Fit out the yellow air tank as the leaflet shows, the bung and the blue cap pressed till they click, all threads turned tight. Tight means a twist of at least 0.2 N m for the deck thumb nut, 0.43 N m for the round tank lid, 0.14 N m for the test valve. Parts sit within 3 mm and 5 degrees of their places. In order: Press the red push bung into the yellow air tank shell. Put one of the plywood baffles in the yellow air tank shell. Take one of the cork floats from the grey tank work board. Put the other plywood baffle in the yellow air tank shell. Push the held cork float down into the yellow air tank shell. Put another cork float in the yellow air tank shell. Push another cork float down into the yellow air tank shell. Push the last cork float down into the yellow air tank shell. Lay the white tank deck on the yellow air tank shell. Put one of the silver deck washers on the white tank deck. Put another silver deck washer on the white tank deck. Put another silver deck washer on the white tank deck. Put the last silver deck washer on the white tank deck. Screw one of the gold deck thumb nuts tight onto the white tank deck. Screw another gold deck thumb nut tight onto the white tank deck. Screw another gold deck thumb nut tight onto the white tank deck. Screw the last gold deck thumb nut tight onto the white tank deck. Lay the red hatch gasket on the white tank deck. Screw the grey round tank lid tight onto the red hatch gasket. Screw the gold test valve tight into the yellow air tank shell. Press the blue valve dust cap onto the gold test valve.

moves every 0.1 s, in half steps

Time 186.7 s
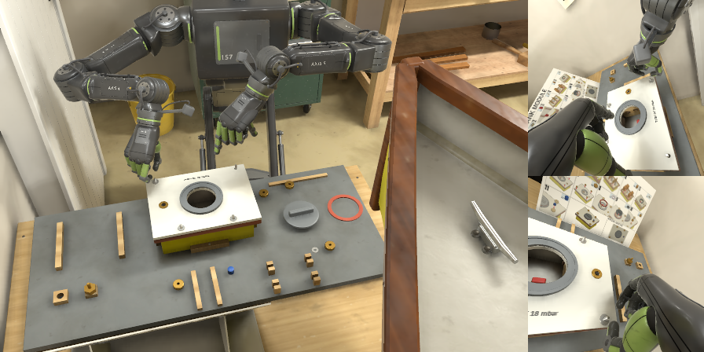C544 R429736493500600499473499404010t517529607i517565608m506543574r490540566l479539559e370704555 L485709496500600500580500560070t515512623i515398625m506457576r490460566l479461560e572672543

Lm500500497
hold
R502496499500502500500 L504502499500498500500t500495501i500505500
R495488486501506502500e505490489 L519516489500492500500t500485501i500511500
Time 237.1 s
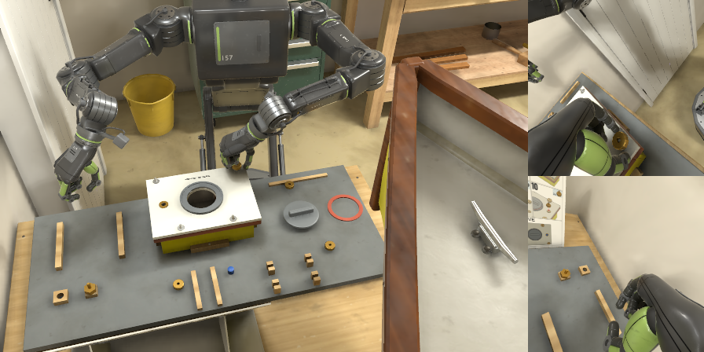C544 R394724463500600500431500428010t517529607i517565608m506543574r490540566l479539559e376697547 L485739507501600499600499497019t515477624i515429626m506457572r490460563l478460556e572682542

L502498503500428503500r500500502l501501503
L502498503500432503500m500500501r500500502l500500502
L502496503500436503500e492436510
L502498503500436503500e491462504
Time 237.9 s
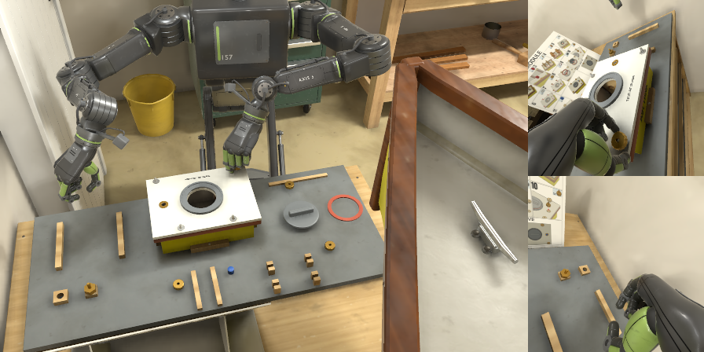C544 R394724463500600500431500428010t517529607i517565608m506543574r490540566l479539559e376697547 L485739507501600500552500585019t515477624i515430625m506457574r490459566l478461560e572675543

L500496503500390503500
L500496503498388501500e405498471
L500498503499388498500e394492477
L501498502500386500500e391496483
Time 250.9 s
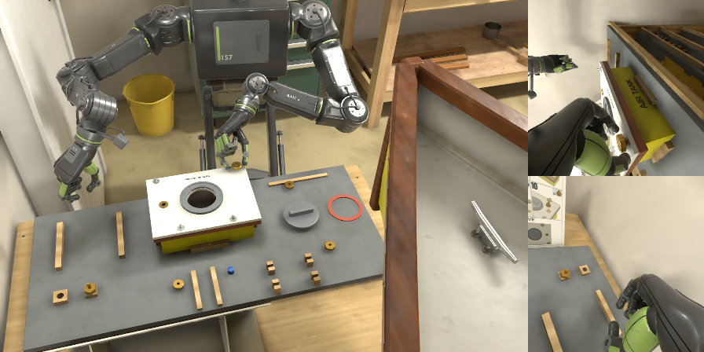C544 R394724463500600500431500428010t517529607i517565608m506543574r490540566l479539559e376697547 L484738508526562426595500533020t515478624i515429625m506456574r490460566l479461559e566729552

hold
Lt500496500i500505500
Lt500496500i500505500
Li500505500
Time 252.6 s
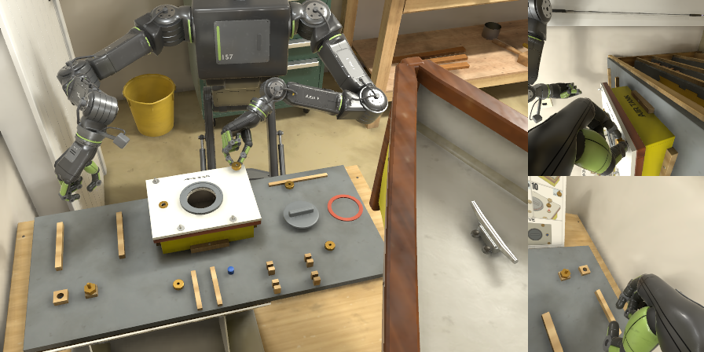C544 R394724464500600500431500428010t517529607i517565608m506543574r490540566l479539559e377697547 L485739510500562421600500500000t519462622i516441624m507456565r490459557l479460552e579724556

L508498487497524500500t503463478i509540474m500499498r500499499
L505498487498516501500
hold
Li509541473r499499499l500499500
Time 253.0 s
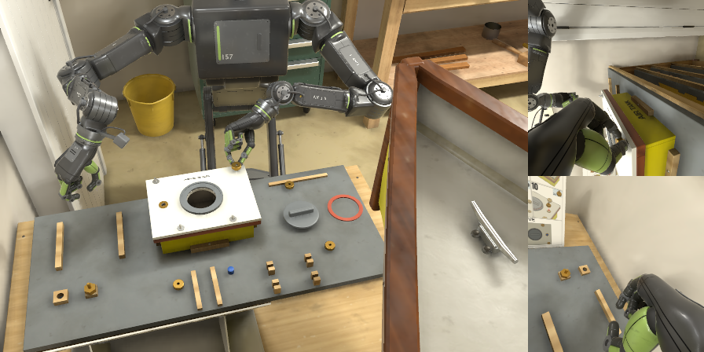C544 R394724464500600500431500428010t517529607i517565608m506543574r490540566l479539559e377697547 L485739510493562422600500491000t520462621i516441624m507455563r490458556l478458551e584720557

hold
hold
L500500500500500500500
hold
hold
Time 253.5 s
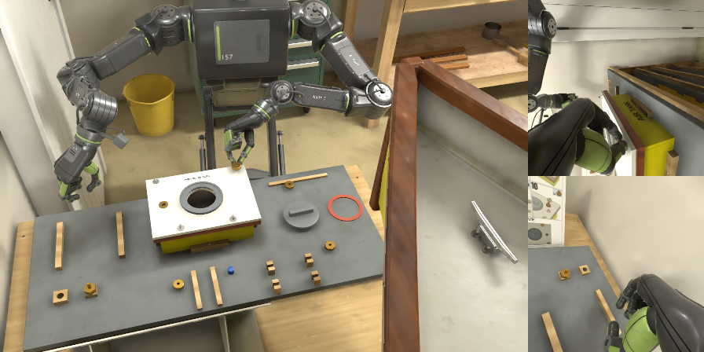C544 R394724463500600500431500428010t517529607i517565608m506543574r490540566l479539559e377697547 L485739511493562422600500491000t519461621i517445623m507455563r489457556l478458551e584720557

Lt502466480i508535477r500499500
Lt502465479i508536476
Lt501471484i506530482m500501501r500500501l501501501
Lt498491496i502510495m499499504r500502504l501502503
Lt496511502i499489501m499501509r500502507l501501505
Lt495517503i498483502m500501505r500501504l501502507
Lt495519503i498481503m500500503r500500502
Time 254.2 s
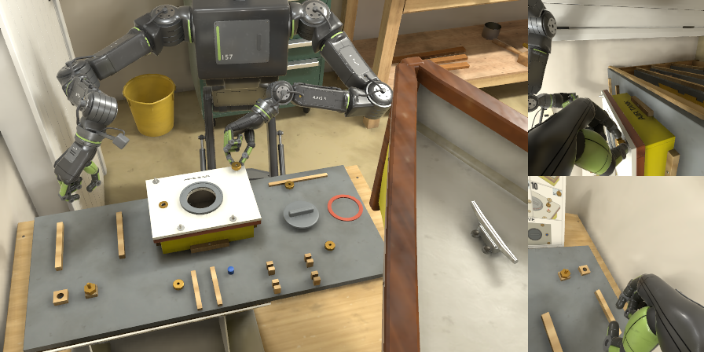C544 R394724463500600500431500428010t517529607i517565608m506543574r490540566l479539559e377697547 L485739510493562422600500491009t517470623i516436624m506456570r490459562l479460557e584720557

Lm500500502r500500502
Lt500502500i500498500l500500501
Li500502500m500500502r500500502
L502496499500496500500i500503500m500500502r500500502
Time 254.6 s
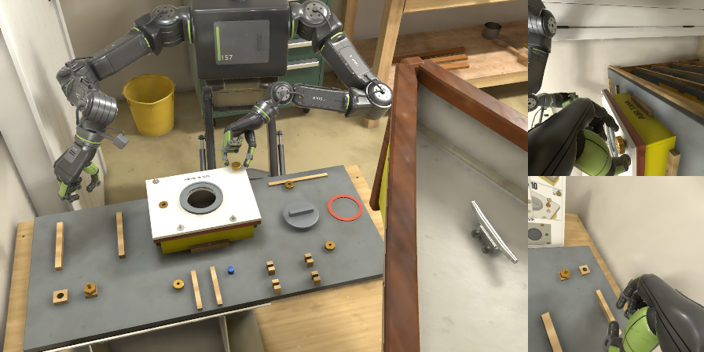C544 R393724463500600500431500428010t517529607i517565608m506543574r490540566l479539559e376697547 L485739510493562422600500491023t515479624i515427625m506456572r490459564l479461560e584720557

L500496490498492501500t500499500
L498498490498486501500t500499500r500501501
L498498497500480500500
L497498502500470500500
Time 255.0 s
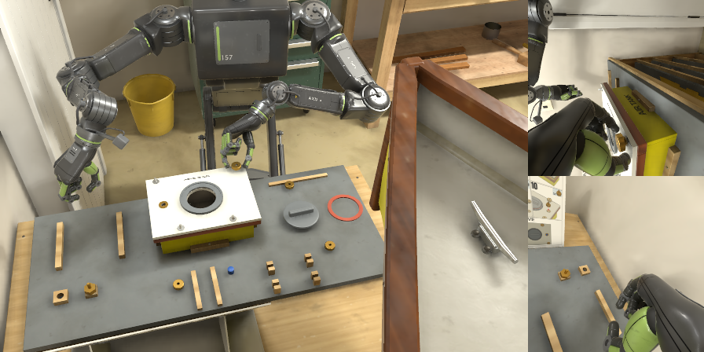C544 R394724463500600500431500428010t517529607i517565608m506543574r490540566l479539559e376697547 L484739508501562421600500501021t515478624i515429626m506456574r490460566l479461560e580723556

L497498502497460500500
L497498502498460501500
L497496502500466500500
L498496501500478500500
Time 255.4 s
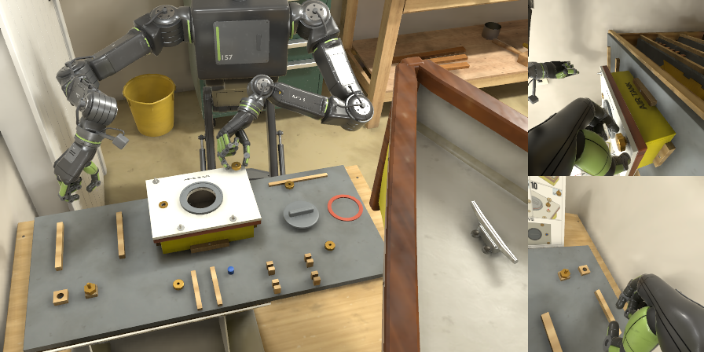C544 R393724463500600500431500428010t517529607i517565608m506543574r490540566l479539559e376697547 L484739508522562424596500528021t515478624i515429626m506456574r490460566l479461560e568729553

L500498503
hold
hold
hold
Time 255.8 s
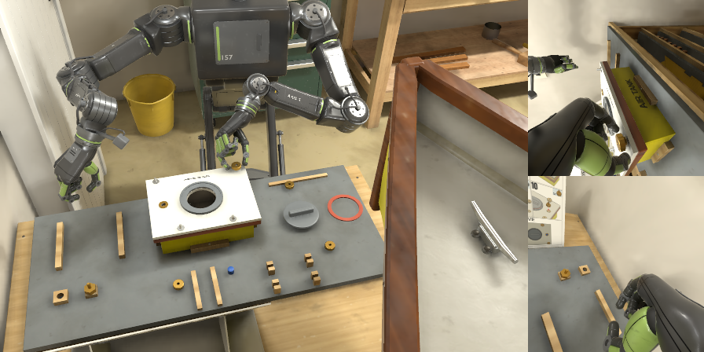C544 R394724463500600500431500428010t517529607i517565608m506543574r490540566l479539559e376697547 L484739508525562425595500532021t515478624i515429626m506456574r490460566l479461560e566730553

hold
L502498499499498498500
L503498498t500496500i500506500
hold
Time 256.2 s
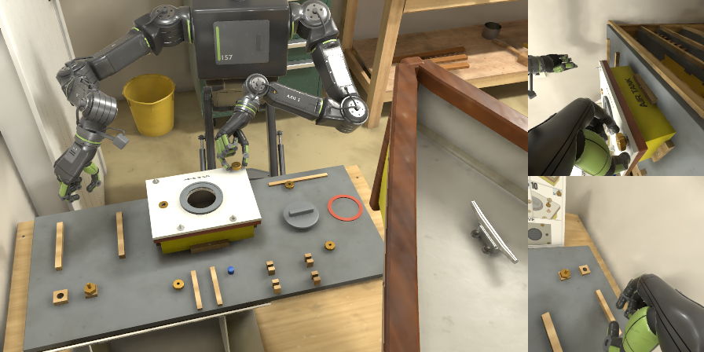C544 R394724463500600500431500428010t517529607i517565608m506543574r490540566l479539559e376697547 L484739508526561425595500533017t515476624i515432626m506456574r490460566l479461560e566730552

Lt500496500i500506500
Lt500496500i500506500
Lt500496500i500506500
Lt500496500i500501499
Lt501491498i502512496
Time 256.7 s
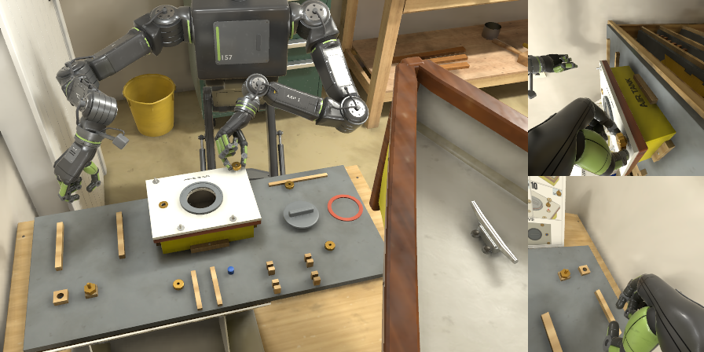C544 R393724463500600500431500428010t517529607i517565608m506543574r490540566l479539559e376697547 L484739508526561425595500533011t515472625i515435626m506456574r490460566l479461560e566730552

Lt502473490i505530487m500500498r500499498l500500498
Lt505458478i509544475m500500497r500500497l501500497
Lt506455474i510547470m500500497r500500497
L502498503500502500500t506455474m500500497r500500497l501499497
L502498503500510500500t506457475i511548469m500500497r500500497
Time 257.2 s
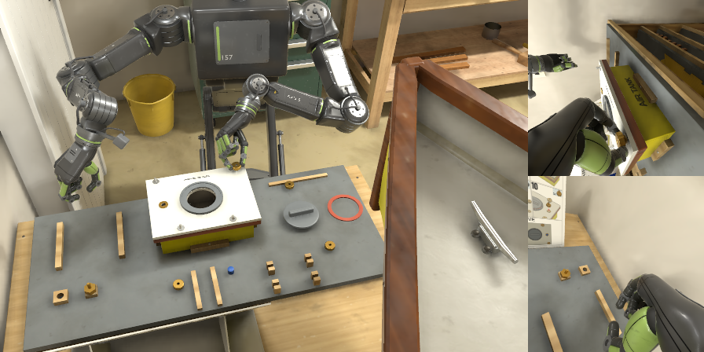C544 R394724463500600500431500428010t517529607i517565608m506543574r490540566l479539559e376697547 L485739508526561425595499533007t516468623i515436626m506456570r490460562l479461556e566730552

L502496503500518500500t505458476m500500497r500500497l500500498
L501498502500526500500m500500497r500500497l500500498
L501498502500532500500
L502498503501534502500i512550468m500500497r500499497l500499498
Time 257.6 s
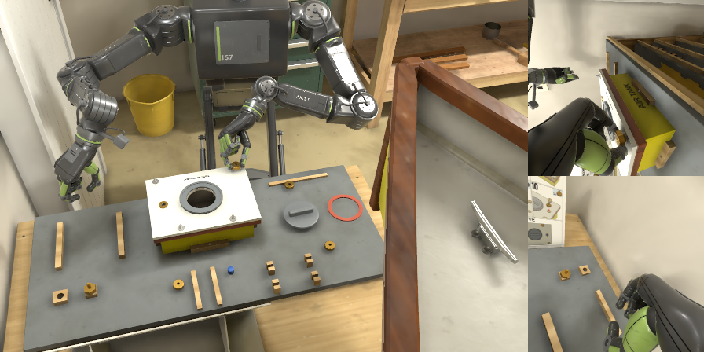C544 R394724463500600500431500428010t517529607i517565608m506543574r490540566l479539559e376697547 L485739507513561422599499516006t516466623i515435625m506456567r490460559l479460553e574727554

L504498502501532502500t505462479i511547471m500500497l500499498
L502498503500530500500t503469485i509542478m500500497l500499498
L503498505500528500500t503466483i509544475m500499498r500499499
Lt504462479i510547471l500499499
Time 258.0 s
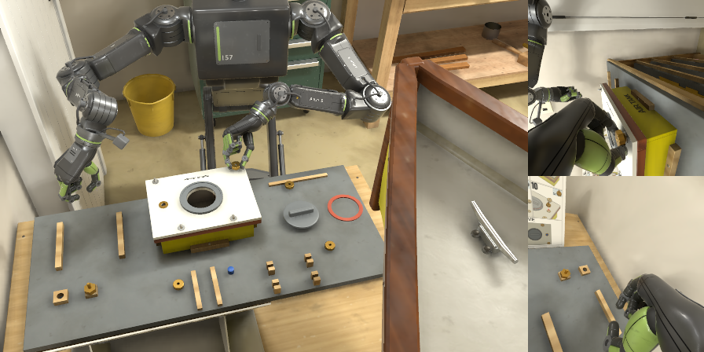C544 R394724463500600500431500428010t517529607i517565608m506543574r490540566l479539559e376697547 L485739507496561421600499494006t516467623i515436625m507455563r490459557l478459551e583721556

L501498504501506502500t504460477i511549468r500498499
hold
hold
L502498506500508500500
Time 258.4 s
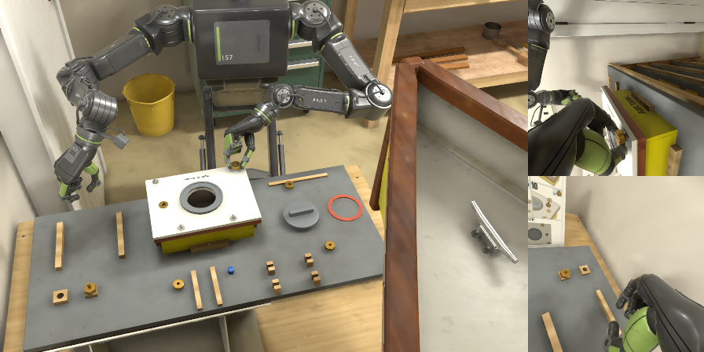C544 R394724463500600500431500428010t517529607i517565608m506543574r490540566l479539559e376697547 L485739507494561421600500492006t516466623i515435625m507455563r490457556l478458551e583721557

L503498505500516500500
L503498505500522500500
L503498505500522500500
L503498505500522500500t504462479
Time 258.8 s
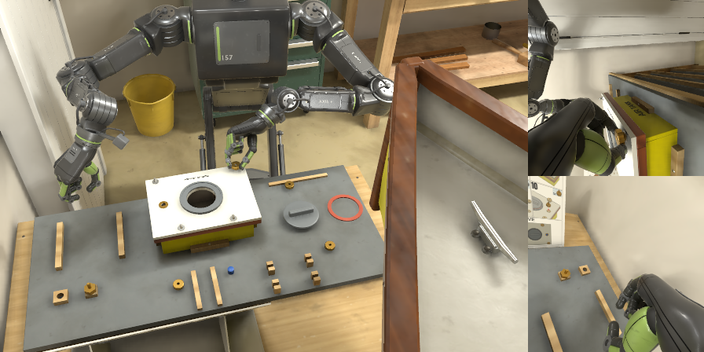C544 R394724463500600500431500428010t517529607i517565608m506543574r490540566l479539559e376697547 L485739507483561423598500479006t516465622i515434625m507455563r490457556l478458551e587716557

L503498505500520500500
hold
hold
Lt503463479i512551467
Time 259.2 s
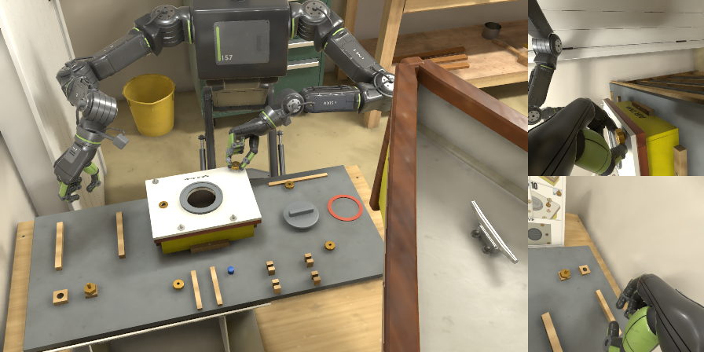C544 R393724463500600500431500428010t517529607i517565608m506543574r490540566l479539559e376697547 L485739507477561424596500471005t517465622i515434625m507455563r490457556l478458551e589713558

hold
hold
L502498503500500500500
hold
hold
Lt502463480
L501498502500500500500
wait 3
L502498503t500473488i508540481
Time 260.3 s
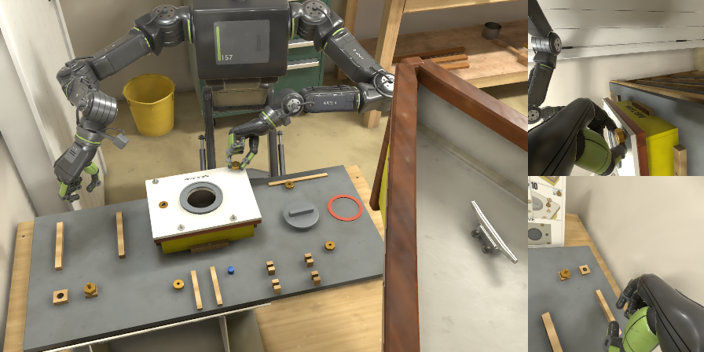C544 R394724463500600500431500428010t517529607i517565608m506543574r490540566l479539559e376697547 L485739506477561424596500471005t516464622i515434625m507455563r490457556l478458551e589713557

Lt500492497i502513497
Lt503503500i499497500
Lt504505500i499492500
Lt504507500i500491500m500500501
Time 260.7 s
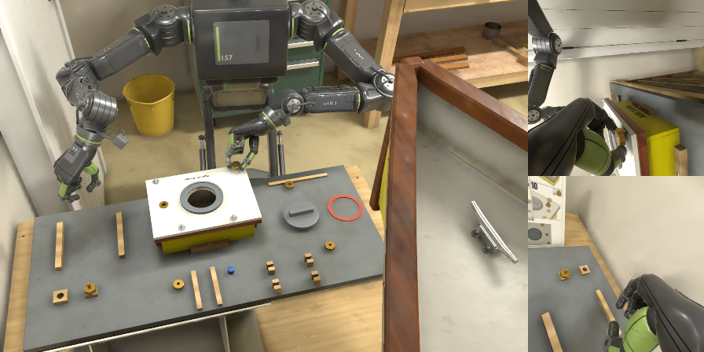C544 R394724463500600500431500428010t517529607i517565608m506543574r490540566l479539559e376697547 L485739507477561424596500471010t516468622i515432625m507455563r490457556l478458551e589713557

Lt501511501i500492500m500499503r500501502l500501501
Lt499509502m500501506r500502506l501502505
Li500501500m500500506r500501505l500502504
Lm500500505r500501503l501501506
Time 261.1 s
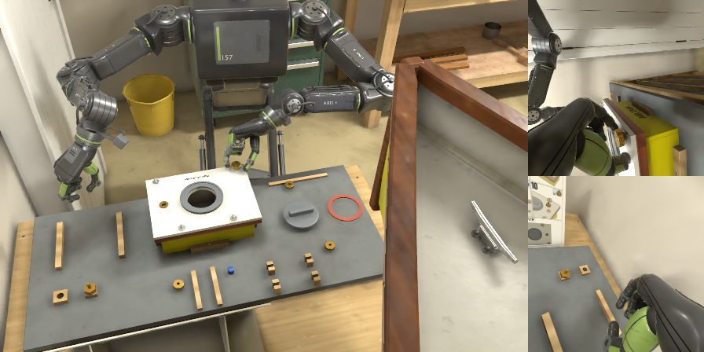C544 R394724463500600500431500428010t517529607i517565608m506543574r490540566l479539559e376697547 L485739507477561424596500471022t515478624i515427625m507455569r490459561l478460555e589713558

L502498506500496500500m500501505r500502503
L500496510500490500500r500502503l501500504
L499496508500482500500m500501503r500500502l500500502
L498498504500478500500r500500502
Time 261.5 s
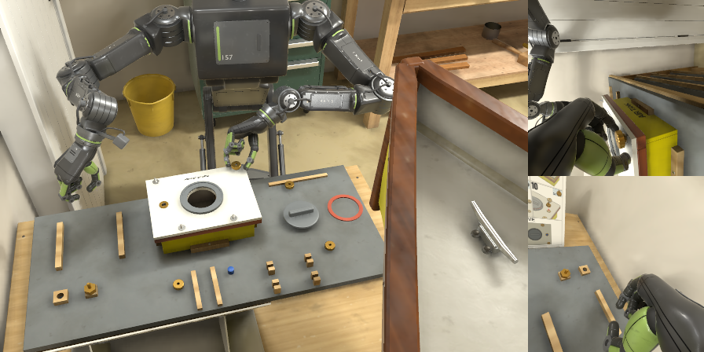C544 R394724463500600500431500428010t517529607i517565608m506543574r490540566l479539559e376697547 L485739508485562423598499480021t515478624i515428625m507456574r490460564l479461559e588716558

hold
Lr500500502
L501496502498498501500
hold
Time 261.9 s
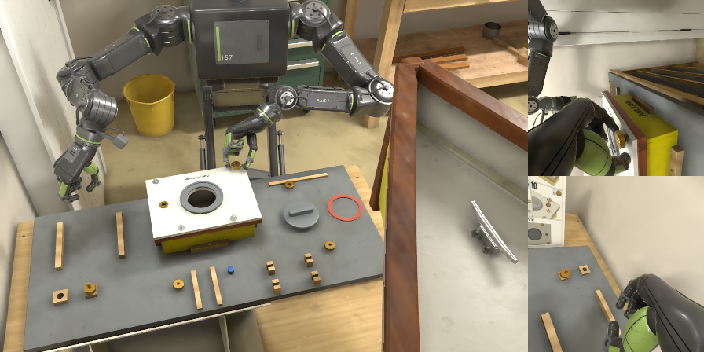C544 R394724463500600500431500428010t517529607i517565608m506543574r490540566l479539559e376697547 L485739507488561422599500484021t515478624i515428625m507456574r491460566l479461560e586718557

L502498503500500500500
hold
hold
L502496510
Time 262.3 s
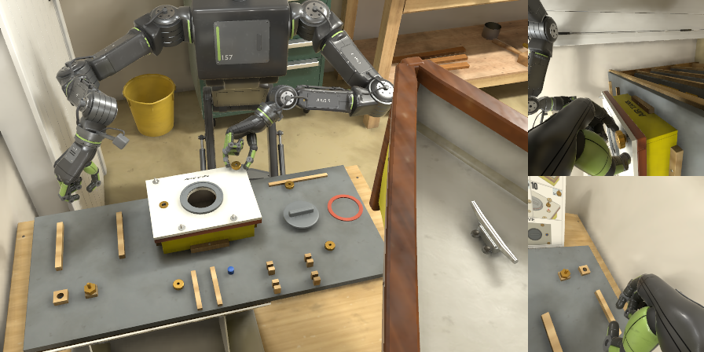C544 R394724463500600500431500428010t517529607i517565608m506543574r490540566l479539559e376697547 L485739508488561422599500484021t515478624i515428625m507456574r491460566l479461560e586718557

L504496517t500496500i500504500
L502496513
L502498506t500496500i500504500
Lt499496500i500504500
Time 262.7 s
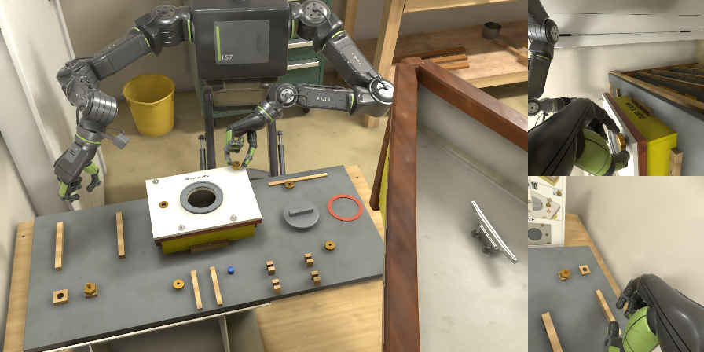C544 R394724463500600500431500428010t517529607i517565608m506543574r490540566l479539559e376697547 L485738510488561422599500484014t516474624i515432625m507456574r491460566l479461560e586718558

Li500504500
Lt500497500i500502500
Lt500496500i500499500
Li500499500
Lt500496500
Lt501485495i502518495m500500499r500499498l500500499
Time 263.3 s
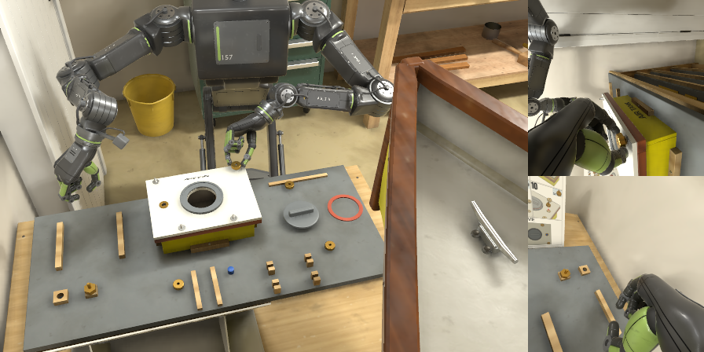C544 R394724463500600500431500428010t517529607i517565608m506543574r490540566l479539559e376697547 L485738510488561422599500484010t515469624i515432626m507456574r491460566l479461560e586718558

Lt503474489i505529489m500500497r500500497l500500497
Lt502479492i504524492l501500497
L501500502500502500500t502476490i502526489m500500497r500500497
L503498498500510500500t503473488i499525489m500500497r500500497l501499498
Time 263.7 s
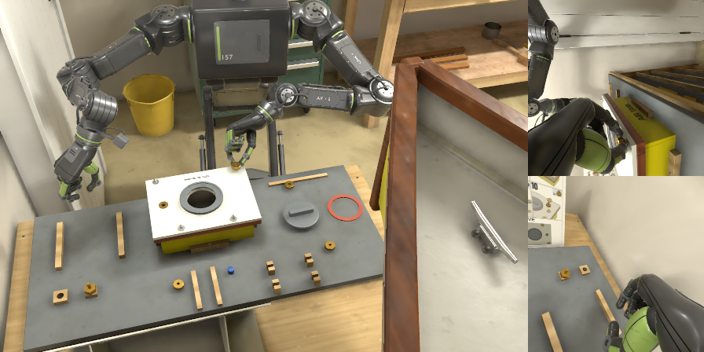C544 R394724464500600500431500428010t517529607i517565608m506543574r490540566l479539559e376697547 L485738511487562422599500484000t517463623i520442624m507456571r491460563l479461557e587718558

L505498494500518500500t501479491i500521490m500500497l500500498
L504498492498524501500t501484494i498514494m500500497r500500497l500500498
L505496489497528500500t502490496i501509496m500500497r499499498l500499498
L505496487497532500500t501495499i501504499m500500499r499498499l500499499
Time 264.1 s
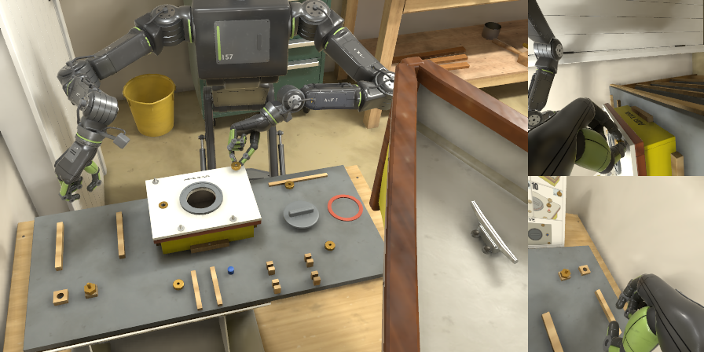C544 R394724464500600500431500428010t517529607i517565608m506543574r490540566l479539559e377697547 L486739511474562426594499467000t517462622i517443624m507456567r490460559l479460554e591712559

L505496487498532501500t499501500i499500500m500500501r499499501l500500501
L502498486498530501500m500500503r500500502l500501502
L501496487498526501500r500500503l500501502
hold
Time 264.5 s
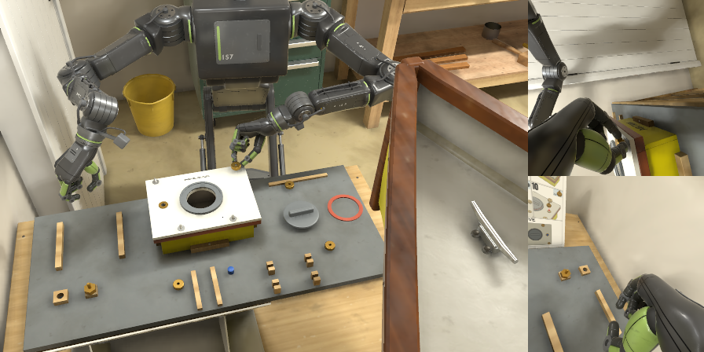C544 R394724463500600500431500428010t517529607i517565608m506543574r490540566l479539559e377697547 L486739510459562433585500447000t518464622i516441624m507456569r490459561l478460555e593704558

L497496492498506501500
Lt497499500m500500502l501500501
hold
hold
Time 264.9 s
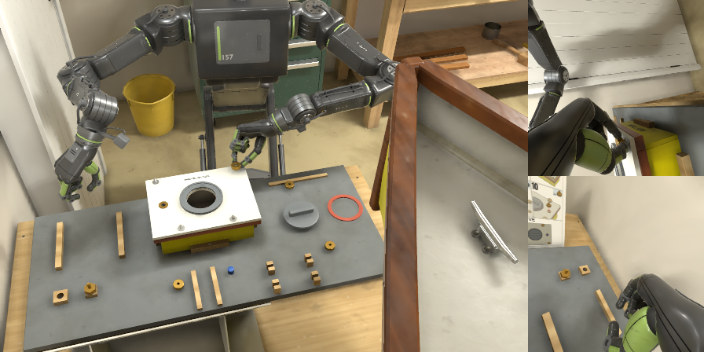C544 R394724464500600500431500428010t517529607i517565608m506543574r490540566l479539559e377697547 L486739510457562435583500445000t519464623i516441624m507456571r490459563l479460557e593704558

L498498501500500500500
hold
L499498498t498497500
hold
L500498503500500500500
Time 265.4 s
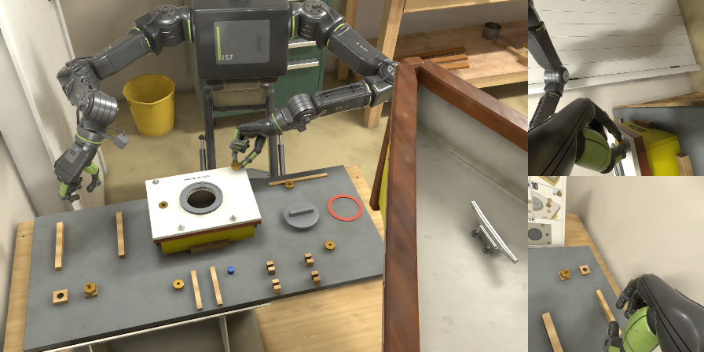C544 R394724463500600500431500428010t517529607i517565608m506543574r490540566l479539559e376697547 L486739511457562435583500444000t518464623i516441624m507456571r490459563l479460557e593704558

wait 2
Lt499496499i500503500
L500498503
hold
Lt499495499i500503499
Lt499494499
Lt499495499
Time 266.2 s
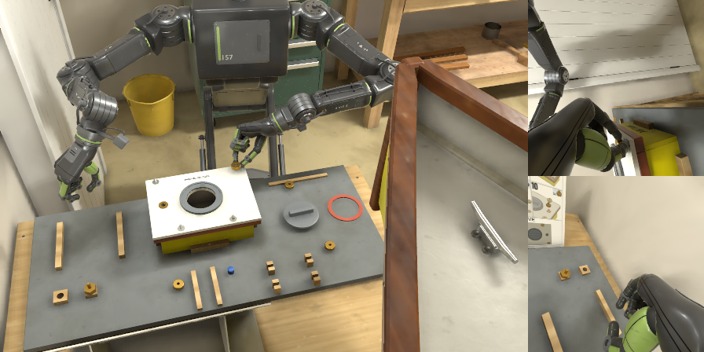C544 R394724463500600500431500428010t517529607i517565608m506543574r490540566l479539559e376697547 L486739511457562435583500445000t517463624i516442625m507456571r490459563l479460557e594704558

Lt500498499i500501500
Lt500501500i500499500
Lt500504500i500497500
Lt500505500i500495500
Lt499513500i499488500m500500501r500500501l500500501
L501498502t498514500i499490501m500500502r500500502l500500502
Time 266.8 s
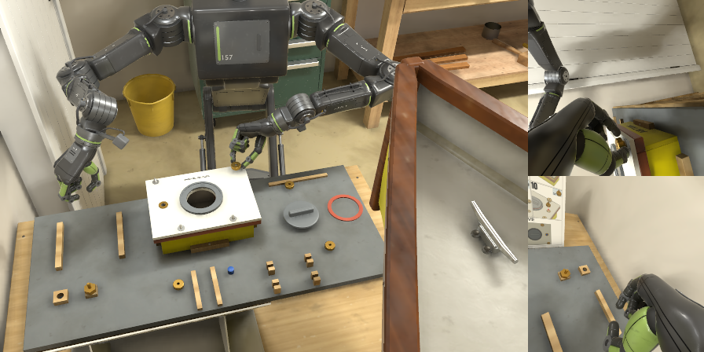C544 R393724463500600500431500428010t517529607i517565608m506543574r490540566l479539559e376697547 L486739511457562435583500444013t517473624i516433625m507456572r490459563l479460557e593704558

Lt498508501r500500502
Lm499500502
Lt499499500i500499500r500501501l500501501
Lr500501501
L499498496500492500500
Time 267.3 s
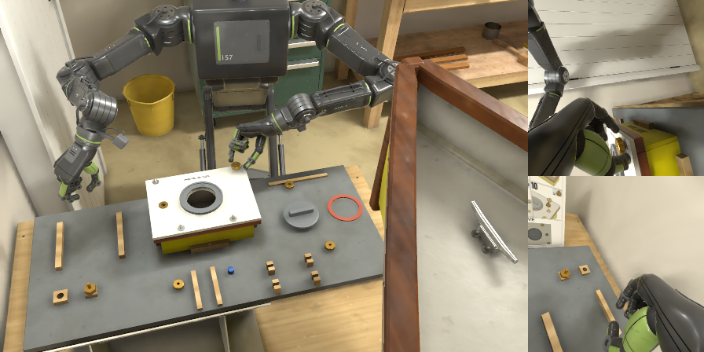C544 R394724463500600500431500428010t517529607i517565608m506543574r490540566l479539559e376697547 L486739511457562435583500444020t515478624i515429625m506456574r490460566l478461559e593704558

L496496491498484501500
L493496497498476501500
L493498505498470501500
L495498506498464501500
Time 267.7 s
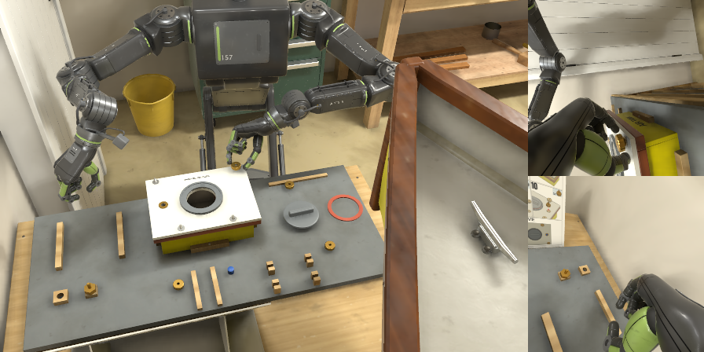C544 R394724463500600500431500428010t517529607i517565608m506543574r490540566l479539559e376697547 L485739509468562428591500459020t515478624i515429625m506456574r490460566l478461559e592705557

L493496505498460501500
L497494502498472501500
L500496500498488501500
hold
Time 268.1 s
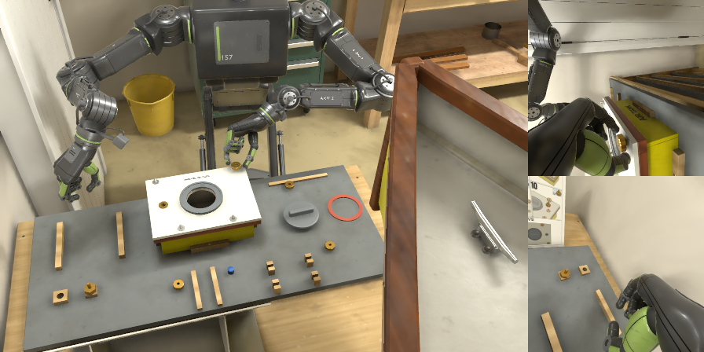C544 R393724463500600500431500428010t517529607i517565608m506543574r490540566l479539559e376697547 L485738509483561423598500478020t515478624i515429625m506456574r490460566l478461559e589713557

L504498502500500500500
L502498503
hold
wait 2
L504498502
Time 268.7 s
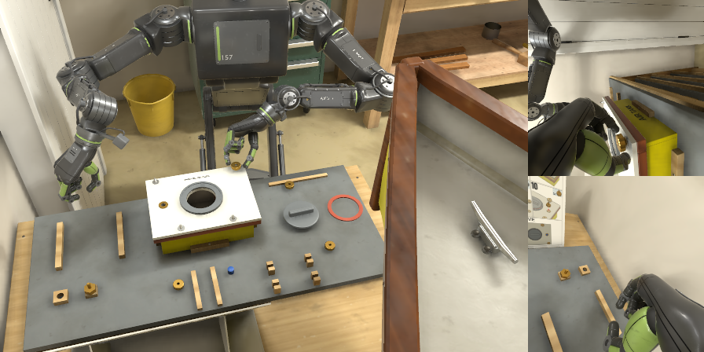C544 R394724463500600500431500428010t517529607i517565608m506543574r490540566l479539559e376697547 L485738509483561423598500478020t515478624i515429625m506456574r490460566l478461559e589713557

L504496502t500496500i500505500
L504496502
Lt500496500i500505500
Lt500496500
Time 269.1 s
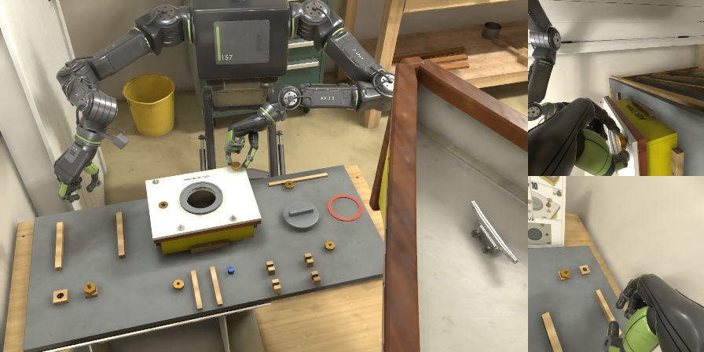C544 R394724463500600500431500428010t517529607i517565608m506543574r490540566l479539559e376697547 L485738509483561423598500478014t515474624i515433626m506456574r490460566l478461559e589713557

Li499500500
Lt500497500
Lt500496500
hold
Lt499497500
Lt500493498i501510498
Lt502478492i504525491m500500497r500499498l501499498
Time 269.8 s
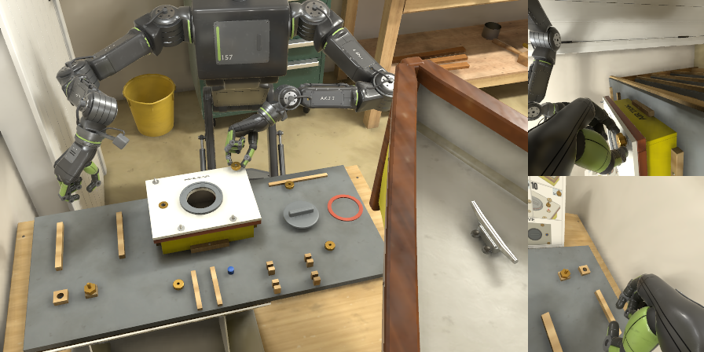C544 R394724463500600500431500428010t517529607i517565608m506543574r490540566l479539559e376697547 L485738509483561423598500478008t515468624i515433626m506456574r490460566l478461559e589713557

Lt503473489i505530488r500500497
Lt503474489m500500497r500500497l501499497
L505498497500508500500t503469485i504529486m500500497r500500497
L504500495500518500500t503466482i502531483m500500497r500500497l500500498
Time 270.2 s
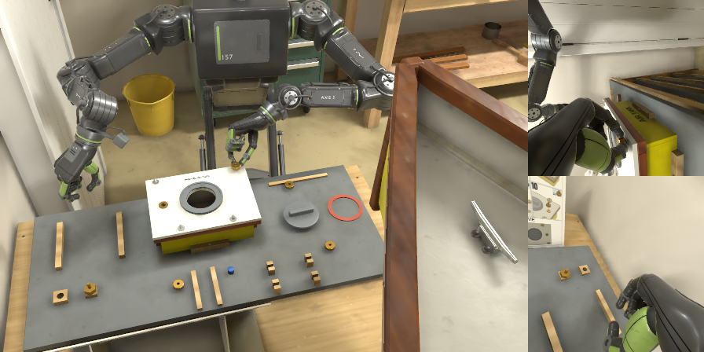C544 R394724464500600500431500428010t517529607i517565608m506543574r490540566l479539559e377697547 L485738511481562424597500475000t518462622i520442624m506456570r490460562l479460556e590711558

L505500489499524498500t502472486i502528486m500500497r500500497l500500498
L504496488497530500500t502477489i503523489m500500497r500500497l500500498
L502496486498532501500t502482493i503519492m500500497r500499498l500499498
L503496483498530501500t500488495i502514494m500500499l500499499
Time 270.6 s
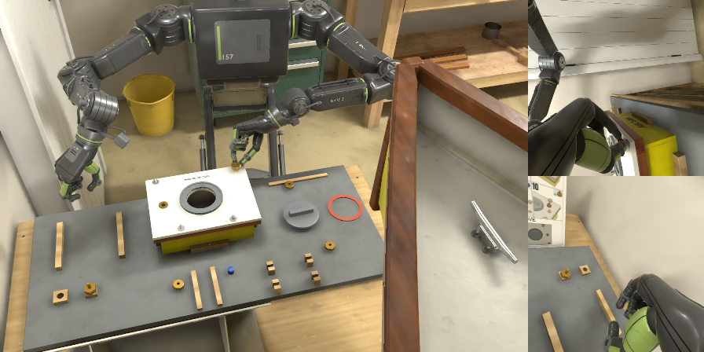C544 R394724464500600500431500428010t517529607i517565608m506543574r490540566l479539559e377697547 L486738511465562430589500455000t518461622i517441624m506456566r490459559l478460553e593701557

L501498484498528501500t499494498i501509497m500500501r500499501l500500501
L498498487498524501500t497500500i499504498m500500502r500500502
L496498488500516503500t497502501i499502499m500500503r500500503l501501502e491508494
Le494502495
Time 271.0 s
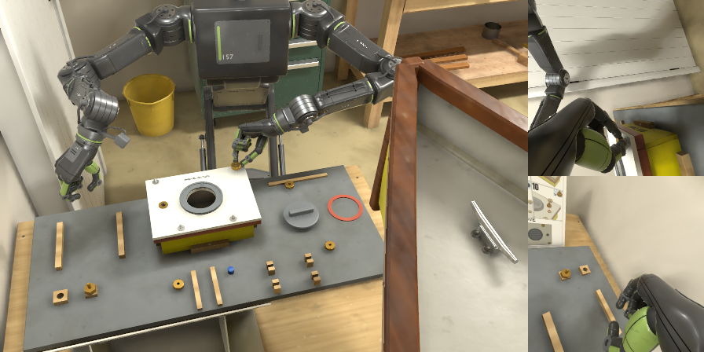C544 R394724464500600500431500428010t517529607i517565608m506543574r490540566l479539559e377697547 L487738510453562437581500441000t519460622i516440624m506456568r490459561l479460555e593700557

L493498490m500500503r500500502l500500502
hold
Ll500500501
hold
L498498501500500500500
